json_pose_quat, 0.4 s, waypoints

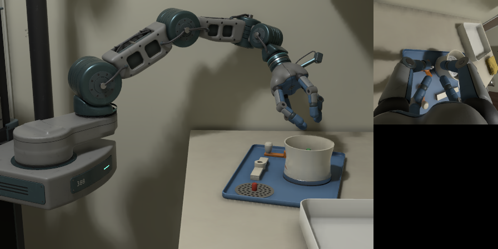R 609 373 118, 59 -43 -69, -59 -81 0, 37, tips 0 -28 158, 28 0 158, 0 27 157, -28 0 158. Camera 966 -1136 564, -40 87 -29, 91 42 0
{"arm": {"position": [0.609, 0.373, 0.118], "rotation": [0.123, 0.874, -0.284, 0.375], "gripper": 0.037, "thumb": [0.000, -0.028, 0.158], "index": [0.028, 0.000, 0.158], "middle": [0.000, 0.027, 0.157], "ring": [-0.028, 0.000, 0.158]}}

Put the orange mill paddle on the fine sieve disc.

{"arm": {"position": [0.629, 0.358, 0.075], "rotation": [0.122, 0.874, -0.283, 0.375], "gripper": 0.040, "thumb": [0.000, -0.030, 0.158], "index": [0.030, 0.000, 0.157], "middle": [0.000, 0.029, 0.157], "ring": [-0.030, 0.000, 0.158]}}
